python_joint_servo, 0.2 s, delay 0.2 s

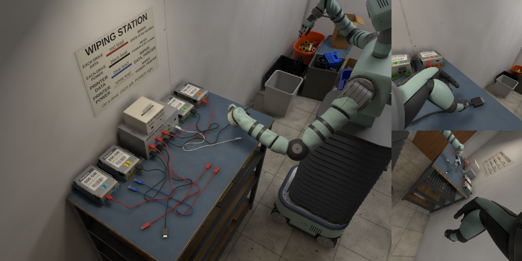R joints 32 59 10 117 130 -121 14, 420 -304 232, 16 -8 -98, 42 91 0, 19, tips 12 17 104, 12 61 105, 6 36 62. L joints 23 50 -8 85 120 -75 23, 503 284 65, -19 -72 -67, -97 25 0, 21, tips 12 -16 104, 12 -63 105, 5 -37 63. Torso joints 288. Base. Camera 47 1397 1132, 38 -59 -71, -84 -54 0
right.servo_j([0.559, 1.025, 0.178, 2.039, 2.263, -2.108, 0.241])
right.gripper.move(0.019)
right.move_thumb(0.012, 0.017, 0.104)
right.move_index(0.012, 0.061, 0.105)
right.move_middle(0.006, 0.036, 0.062)
left.servo_j([0.407, 0.878, -0.138, 1.481, 2.090, -1.302, 0.395])
left.gripper.move(0.021)
left.move_thumb(0.012, -0.016, 0.104)
left.move_index(0.012, -0.063, 0.105)
left.move_middle(0.005, -0.037, 0.063)
torso.move(0.288)
base.move(0.000, 0.000, 0.000)

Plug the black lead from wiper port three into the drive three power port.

right.servo_j([0.559, 1.025, 0.178, 2.041, 2.264, -2.107, 0.242])
left.servo_j([0.420, 0.862, -0.143, 1.420, 2.129, -1.346, 0.334])
left.move_thumb(0.013, -0.016, 0.104)
left.move_middle(0.005, -0.036, 0.062)
